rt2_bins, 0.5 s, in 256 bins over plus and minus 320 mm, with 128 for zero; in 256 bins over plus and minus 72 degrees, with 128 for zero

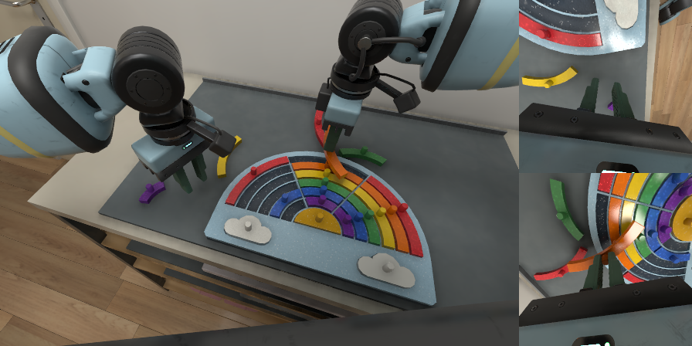R 519 -177 83, 1 0 -100, -90 44 -1, 11. L 455 91 74, 1 -1 -100, -70 71 -1, 24. Base. Head -5 53. Camera 196 -6 422, 60 -5 -79, -9 -100 0

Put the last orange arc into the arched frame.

0 114 176 128 128 128 62 255 134 160 128 128 128 134 199 128 128 128 128 128
